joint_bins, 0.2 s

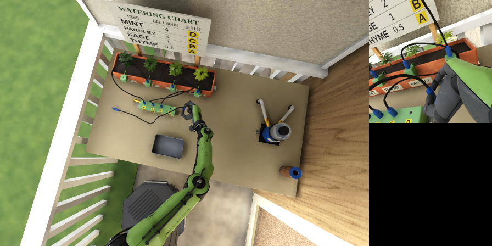R joints -18 57 43 27 132, 360 -674 90, 75 32 -58, 39 -92 -1, 3, tips 18 34 106, 18 58 108, 7 45 62, -10 43 55. Torso joints 807. Base. Camera 155 -510 1234, 12 -10 -99, -69 -73 -1

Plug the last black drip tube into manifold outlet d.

137 123 124 128 124 0 128 128 128 128 128 128 128 128 128 128 128 128 128 128 128 128
